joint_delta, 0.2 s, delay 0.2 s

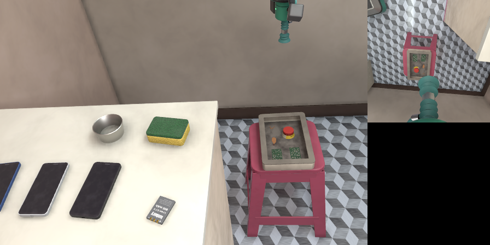R joints -60 113 166 166 0 -113 60, 418 650 1178, 0 0 -100, 0 100 0, 40. Torso joints 555. Camera -210 936 1583, 75 -5 -66, -20 -97 -16

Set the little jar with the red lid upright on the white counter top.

R537454489489500546464500
